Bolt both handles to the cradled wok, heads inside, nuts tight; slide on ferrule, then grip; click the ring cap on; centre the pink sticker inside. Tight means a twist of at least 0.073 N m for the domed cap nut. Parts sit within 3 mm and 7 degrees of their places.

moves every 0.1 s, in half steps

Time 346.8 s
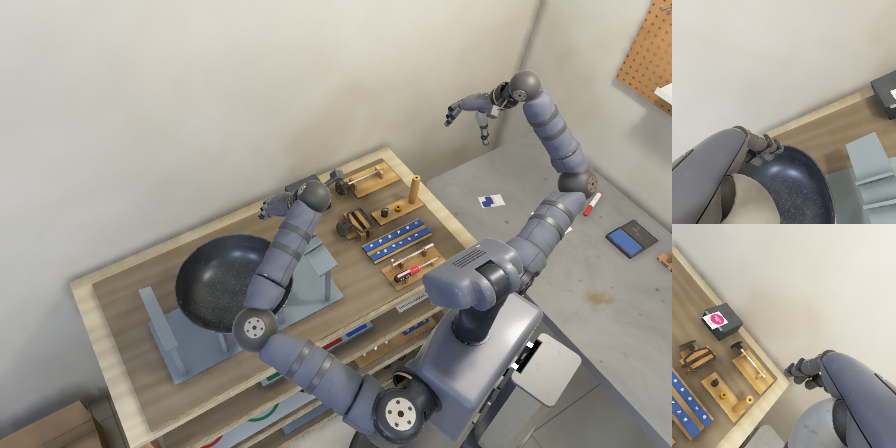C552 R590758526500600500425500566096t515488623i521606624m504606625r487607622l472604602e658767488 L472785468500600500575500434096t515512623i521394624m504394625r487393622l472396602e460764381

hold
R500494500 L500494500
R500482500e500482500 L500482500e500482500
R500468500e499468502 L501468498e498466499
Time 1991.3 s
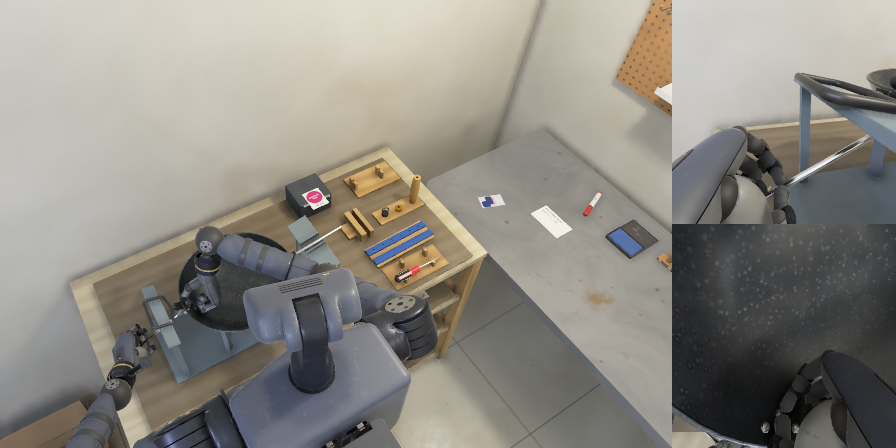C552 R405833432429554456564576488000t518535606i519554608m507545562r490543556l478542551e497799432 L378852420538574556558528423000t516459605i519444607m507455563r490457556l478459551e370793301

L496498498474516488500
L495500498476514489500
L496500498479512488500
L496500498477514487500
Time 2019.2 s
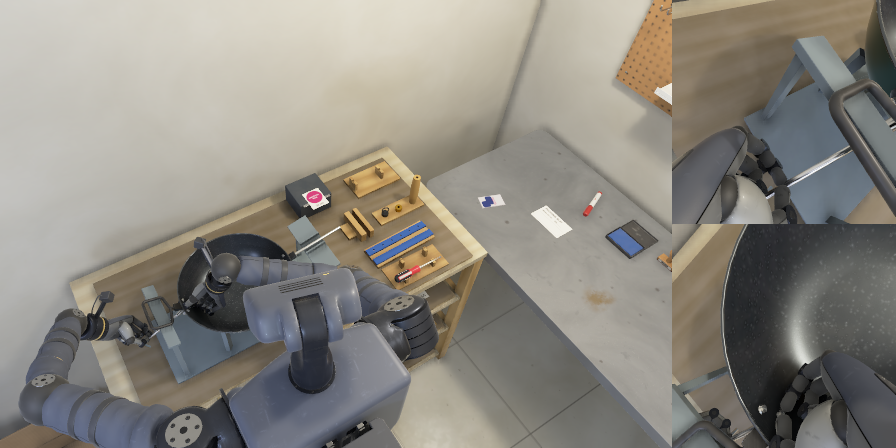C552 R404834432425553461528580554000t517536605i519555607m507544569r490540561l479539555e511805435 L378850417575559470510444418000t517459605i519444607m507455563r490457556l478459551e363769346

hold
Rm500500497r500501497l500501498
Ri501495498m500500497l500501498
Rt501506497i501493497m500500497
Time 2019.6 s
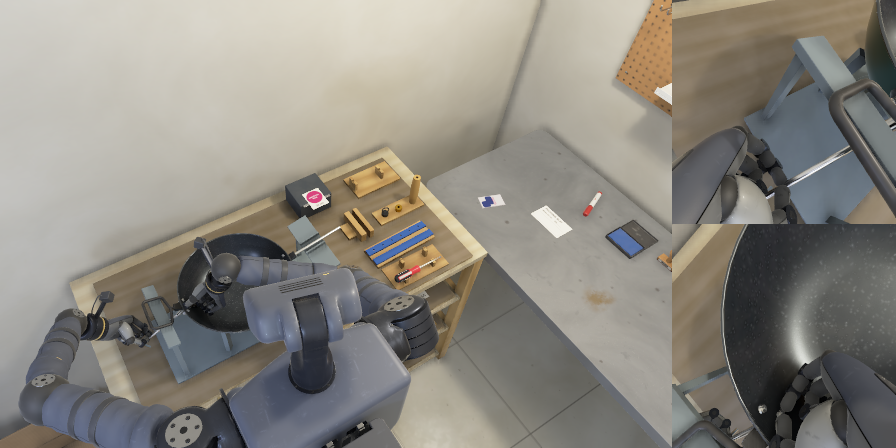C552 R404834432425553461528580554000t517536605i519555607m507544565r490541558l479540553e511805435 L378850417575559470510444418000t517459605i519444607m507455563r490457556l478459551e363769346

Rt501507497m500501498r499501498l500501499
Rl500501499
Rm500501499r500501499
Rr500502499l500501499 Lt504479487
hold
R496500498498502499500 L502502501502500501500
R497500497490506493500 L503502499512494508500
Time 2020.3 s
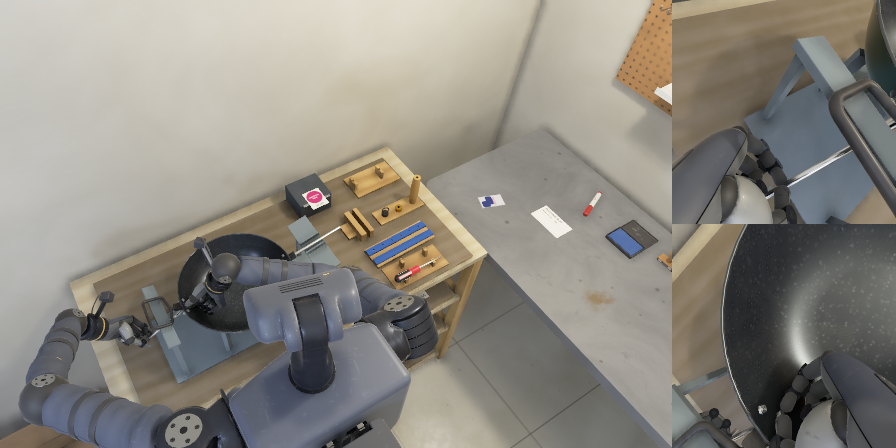C552 R404834433425553461529580553000t517536605i519554607m507545563r490543556l478542551e511805435 L378850417575559470510445417000t517459605i519444607m507455563r490457556l478459551e363769346

R497500497479512488500e479490502 L503502499522486514500
R497500497473516486500 L501500498528482517500
R497500497472516485500 L501500498530482516500
R495500496472516485500 L503498499530482516500
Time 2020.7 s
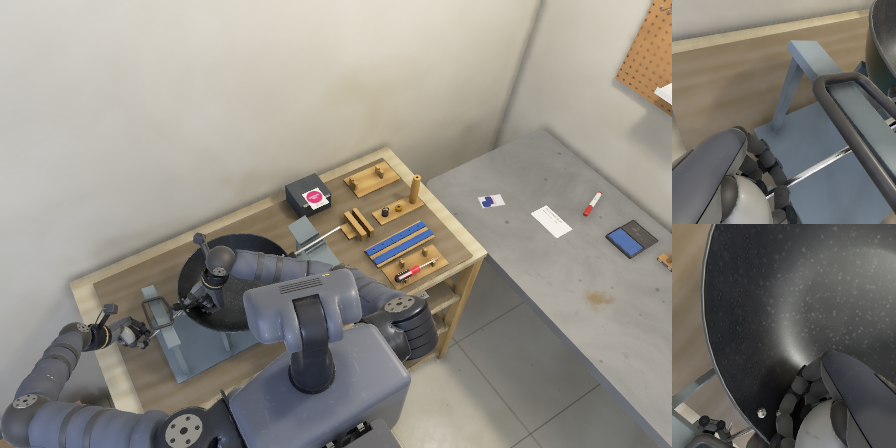C552 R404833432426553459540584536000t517538605i520550605m507545563r490543556l478542551e507803435 L378851418570571491525463411000t517459605i519444607m507455563r490457556l478459551e359767333

R498502499472518483500t501503500i500499501r500500501l501499501 L503500497529482518500
R498502499472516483500t501502500i500500501m500500502r500499502l501499502 L503500499529482518500
R498502499472516483500m500499503r500499503l501499503 L503500499528484515500
R496502498472516483500t501503500m500499504r500499503 L503502499528484515500
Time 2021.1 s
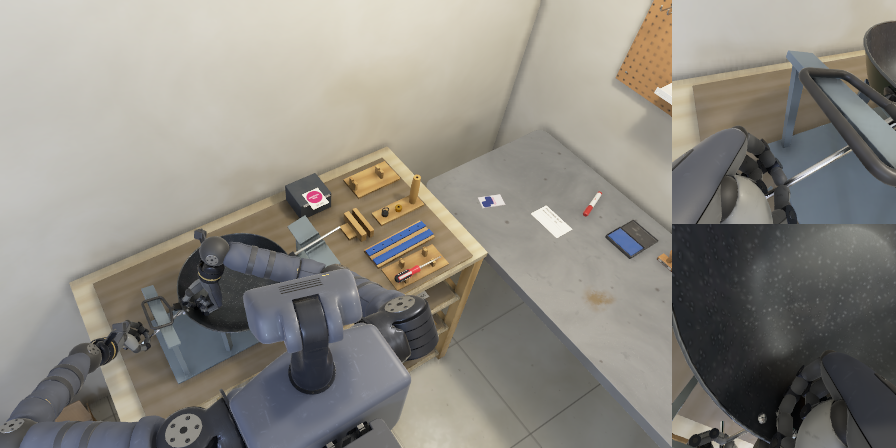C552 R404833432427553457553584514000t517538605i520550605m507544564r490542558l479541553e502801433 L378851418561578516540487410000t517459605i519444607m507455563r490457556l478459551e358766322

R496502498472516485500l500499502 L503502499529482518500
R498502499472516485500m500500502 L503502499529482518500
R498504499474516484500 L503502499530482516500e506526472
R499504497483512490500 L504502500530482516500
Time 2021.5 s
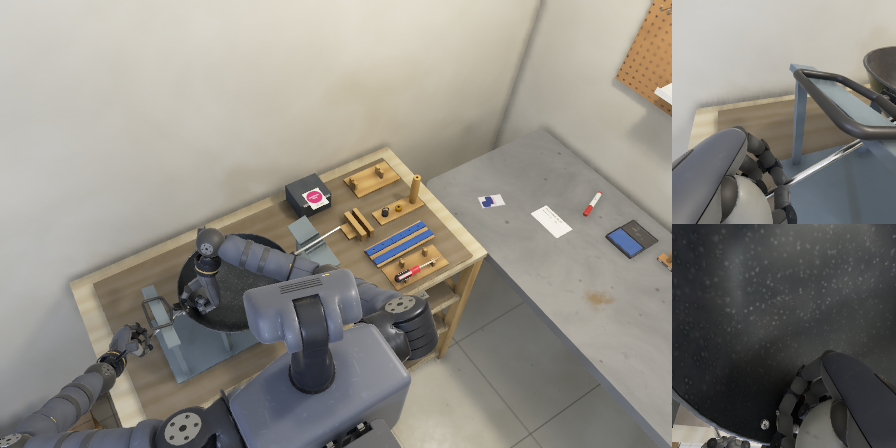C552 R404833432428553456562578491000t517538605i520550605m507544567r490542560l478540554e497799432 L378851419547578540552512416000t517459605i519444607m507455563r490457556l478459551e359769316

R499504497 L503502499528484517500
L502502501517490510500
L504502502507496503500
hold
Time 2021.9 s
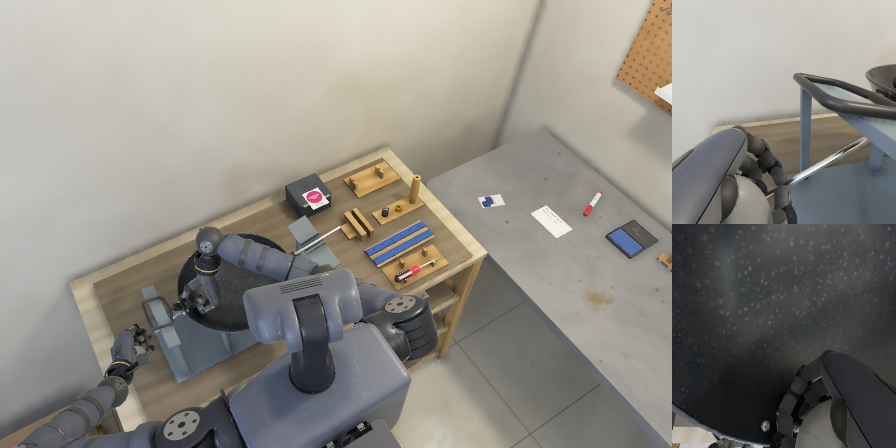C552 R404833432427553456563577488000t517538605i520550605m507544568r490542560l478540555e497799432 L377851419537575554558527423000t517459605i519444607m507455563r490457556l478459551e360773314

hold
Rr500499501
R501504498t501501500i500502501m500500502l501500501
Rt501497501i499507502m500499503r500500502l501499502
R503502499t500495501i498510502m500498504r500500504l500499504
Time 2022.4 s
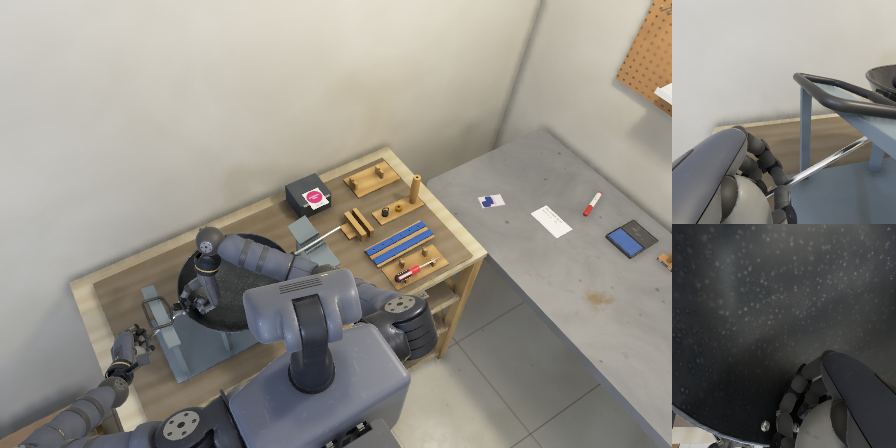C552 R404833432427553456563577488000t517537606i519554606m507543570r490541562l479539556e497799432 L377851419537575555558527423000t517459605i519444607m507455563r490457556l478459551e360773314

R503500497t500494501i498510502m499500505r500501503l500499504
R503498497m500500502r500500502l500500502
R503498497t500497501m500501502r500500502l500500501
Rt500498501i499502501 L500500500
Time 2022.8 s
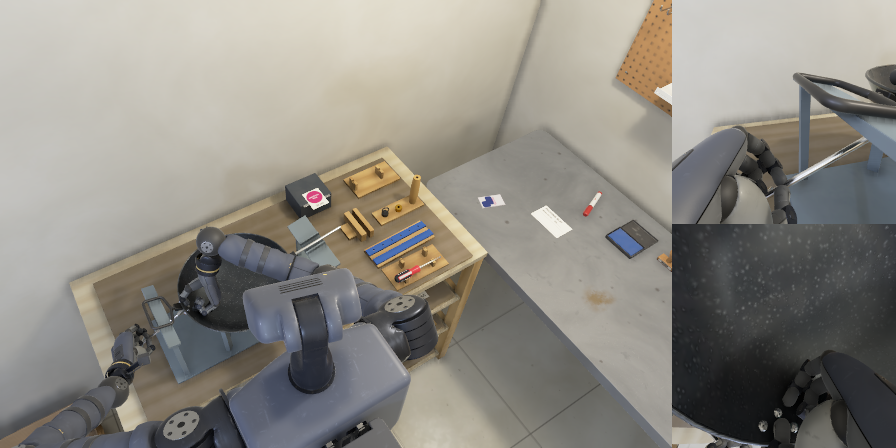C552 R404833432428553456563576488005t517532606i518562607m507543573r490541565l478539559e498800432 L378851419538575554558527423000t517459605i519444607m507455563r490457556l478459551e360773314

Rr500499501
Rr500499501
L500500500501498503500
L501502498512492508500
L501502498523486513500
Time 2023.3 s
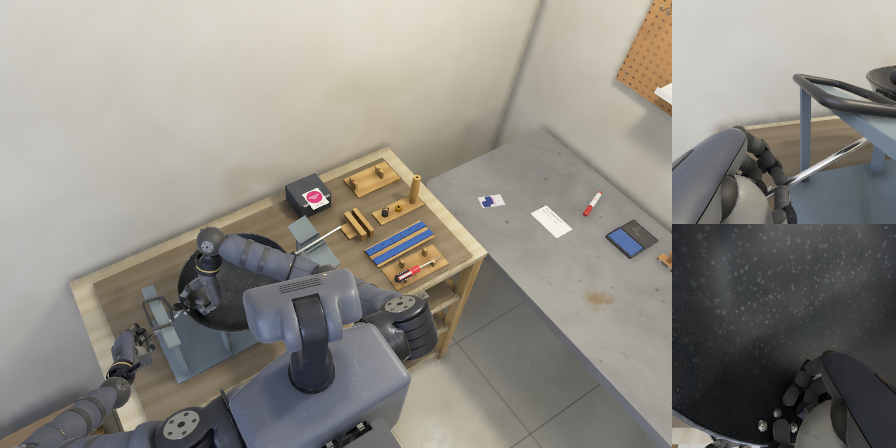C552 R405833432428553456563576487006t517531607i518562608m507543574r490540566l478539559e498800432 L378851420534574558559531425000t517459605i519444607m507455563r490457556l478459551e360774314

Rt501500500i500501500 L501502498528484517500
Rt500501500 L501500498529482518500
L501502498530482516500
Ri500500501 L501502498530482516500
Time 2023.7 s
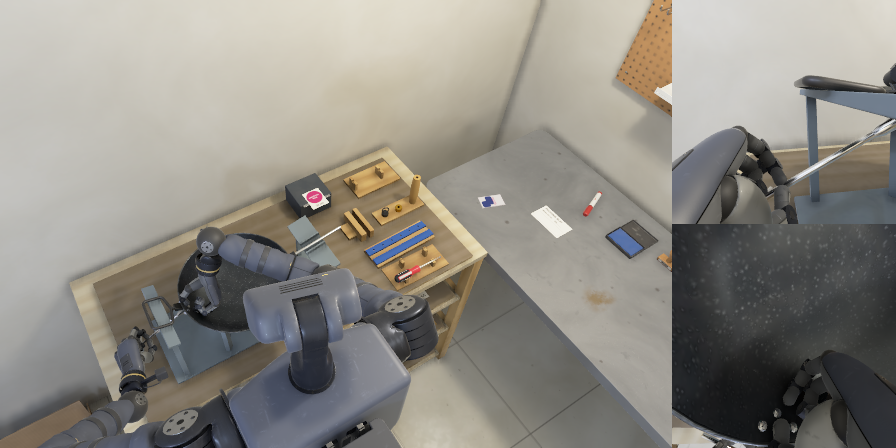C552 R404833431428553456563576487006t517532607i518563608m507543574r490540566l478539559e498800432 L377851420517563576562553442000t517459605i519444607m507455563r490457556l478459551e362782315

Ri500499500 L502502501529482518500
Rt500504498i500496498m500500499r500500499l501500499 L502502501529482518500
Rt500500499i500499500m499500500r499500500l501500500 L500502500530482516500
Rt500499500m500500501r499500500 L500502500528482515500
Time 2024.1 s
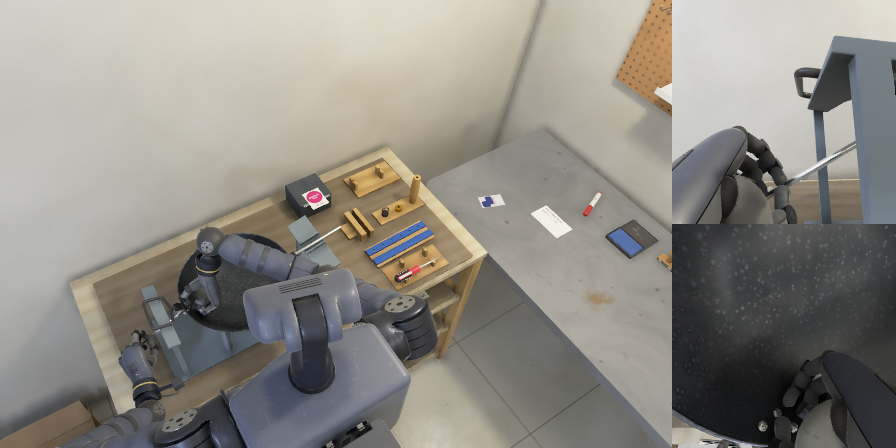C552 R404833431428553456563576487002t517534605i518560607m506543573r490540566l479539559e498800432 L377851420499545589561571464000t517459605i519444607m507455563r490457556l478459551e367792319

Rt500498501r500500501l500500501 L501502498517488510500
hold
Ri500501500
hold
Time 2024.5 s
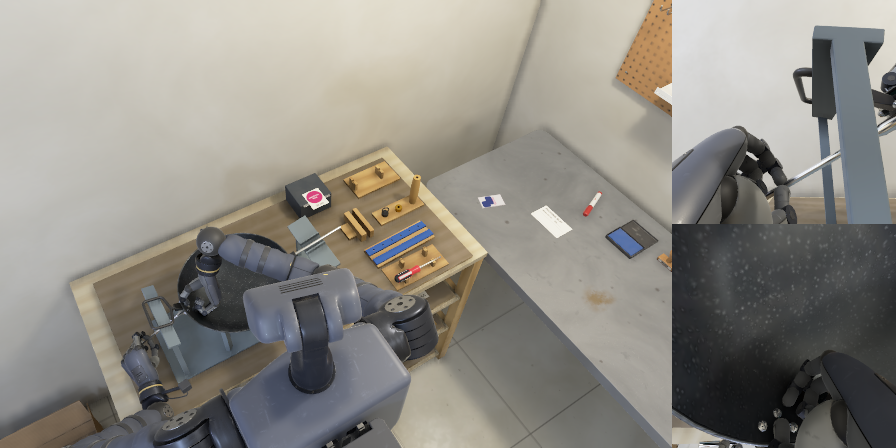C552 R404833431428553456563576487005t517532606i518562608m507543575r490540567l479539560e498800432 L377850420493538592559576473000t517459605i519444607m507455563r490457556l478459551e370796320

R500500500502498501500
R500500500511492505500r500500499 L496502498
R499500502521486512500 L493504497
R499502502527484514500 L493504497
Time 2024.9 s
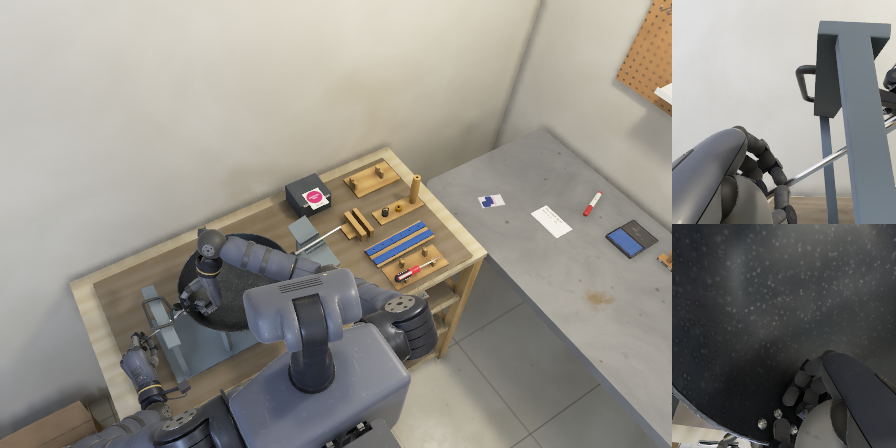C552 R404833432428553456559581500005t517532606i518562608m507543575r490540566l479539560e499800432 L376851420493538592559576473000t517459605i519444607m507455563r490457556l478459551e370796320

R499502502528484517500 L495502498
R499502502528484517500
R499502502528484515500 L498500499498502499500
R500500500528484515500e524502511 L500500500487508494500
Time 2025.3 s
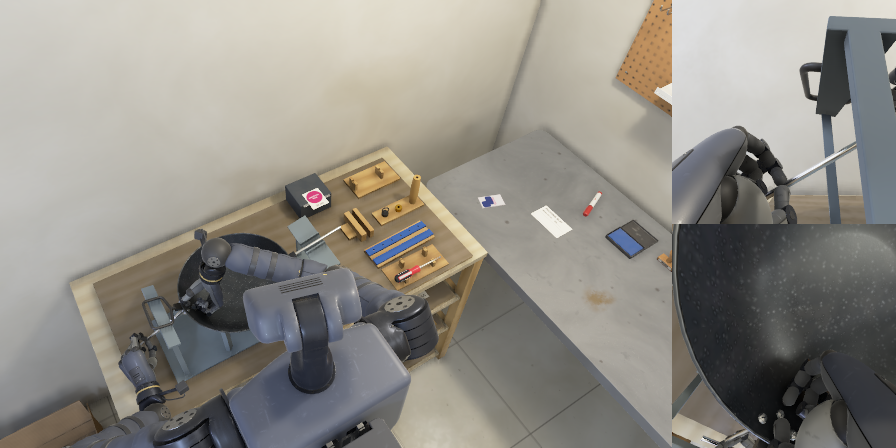C552 R404833432427554458548584524005t518532606i518562608m507543575r490540566l479539560e504802433 L375852420495540592559575471000t517459605i519444607m507455563r490457556l478459551e369796320

R500500500527484514500 L498498499477514487500
R500500500527482514500 L498496499472518483500
R500500500528482517500 L500498500471518482500
R500502500528484517500 L500498500470518484500
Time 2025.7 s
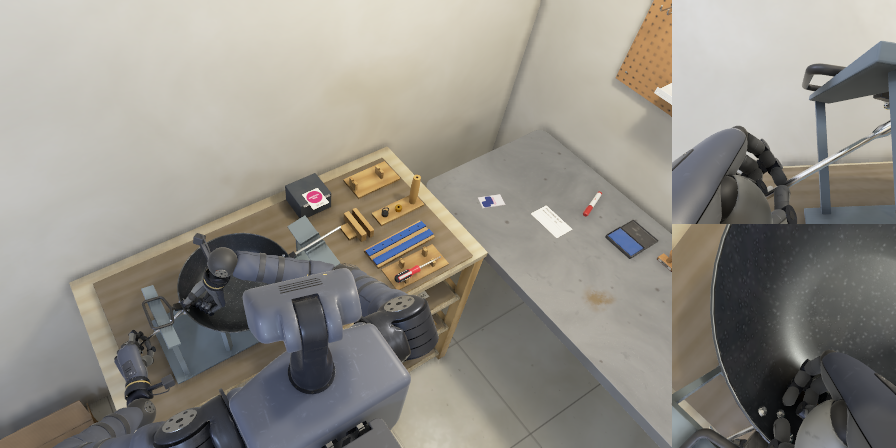C552 R404833433426553460533582547005t518532606i518562608m507543575r490540566l479539560e509803435 L376852419511557581562559449000t517459605i519444607m507455563r490457556l478459551e365787316

R502500501528484517500 L500498500470518484500
R502500501528484515500 L500498500470518484500
R500500500527484514500 L500498500470518484500
R500500500526484516500 L498498499470518484500
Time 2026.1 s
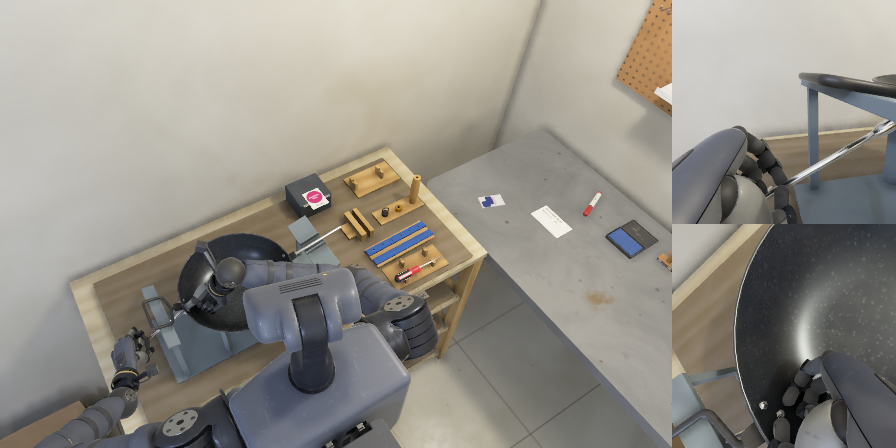C552 R404833433424553461517573566005t518532606i518562608m507543575r490540566l479539560e514805436 L376852419529571564560538430000t517459605i519444607m507455563r490457556l478459551e361778312

R502500501526484516500 L499498502470518484500
R504500502523486513500e523502508 L497498501470518484500
R504500502516490509500 L499498502471518482500
R505498504509496504500 L500500500471518482500
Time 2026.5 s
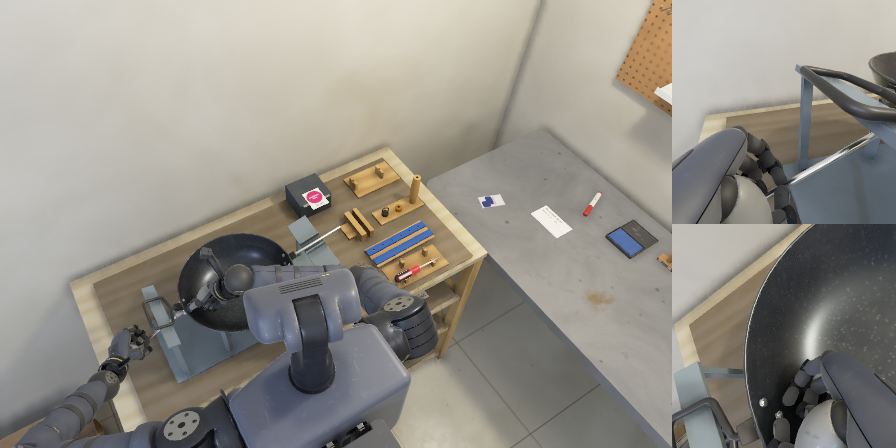C552 R405833433423552462505563577005t518532606i518562608m507543575r490540566l479539560e519806437 L377852418546578542553514416000t517459605i519444607m507455563r490457556l478459551e359772313

R505496502 L497500501470518484500
L497500501470518484500
L499498502472518485500e499496526
L500498500472518485500
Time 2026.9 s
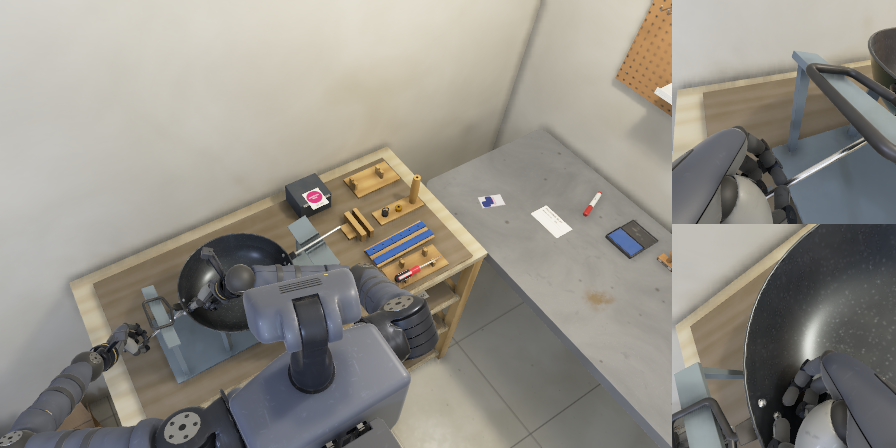C552 R405833434423552462505563578005t518532606i518562608m507543575r490540566l479539560e520806437 L377852418560578518541489410000t517459605i519444607m507455563r490457556l478459551e358769319

L500500500472516485500
L497500501483510490500
L496502498
L495504496
